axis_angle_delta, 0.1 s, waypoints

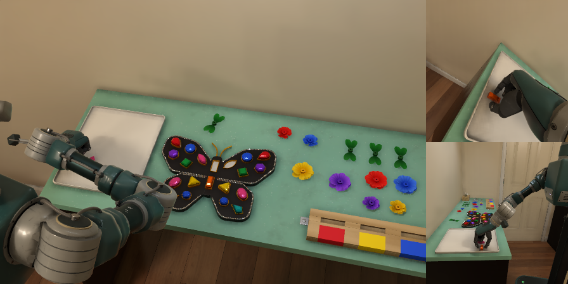R 440 203 800, 4 0 -100, 98 20 4, 13, tips 15 27 124, 15 66 126, 6 43 74, -10 41 66, -22 39 59. Base. Camera -218 -618 1967, 57 31 -76, 44 -90 -4

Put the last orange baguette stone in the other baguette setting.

position: 0.1 0.0 -0.1; rotation: -0.38 -0.18 0.91 0.6; gripper: 0.5; thumb: 0.0 0.5 0.0; index: 0.0 -0.6 0.0; middle: 0.0 0.0 0.0; ring: 0.0 0.0 0.0; little: 0.0 0.0 0.0
base: 0.0 0.0 0.0
